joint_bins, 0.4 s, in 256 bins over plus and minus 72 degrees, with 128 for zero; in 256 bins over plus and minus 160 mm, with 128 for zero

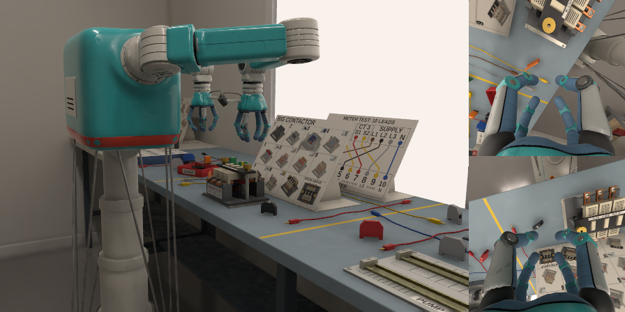R joints 85 51 -78 122 91 -82 53, 355 -139 227, 1 1 -100, 82 58 1, 40, tips 0 -27 123, 26 0 123, 0 26 123, -27 0 123. L joints 77 60 -72 130 -92 86 -21, 338 191 227, 2 0 -100, -29 -96 0, 40, tips 0 27 123, 26 0 123, 0 -26 123, -26 0 123. Torso joints 538. Base. Camera -297 -1329 381, 44 88 -15, 89 -45 0

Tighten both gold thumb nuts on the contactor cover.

128 129 129 129 128 127 128 80 128 128 128 128 128 128 128 128 128 128 128 128 128 129 128 129 129 128 128 80 128 128 128 128 128 128 128 128 128 128 128 128 128 128 128 128
